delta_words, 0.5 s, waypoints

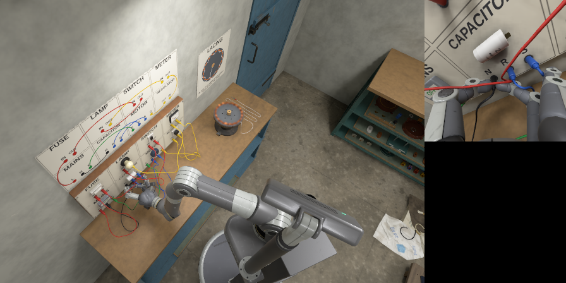R -343 1441 596, -85 13 51, 47 62 63, 5, tips 0 -17 157, 30 109 170, 0 11 160, -30 113 167. Base. Camera 2381, 6 85 53, 100 -7 0

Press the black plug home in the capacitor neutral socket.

R near 1 tipaway 0 open 15t500494500i500516488m500510500r500507495
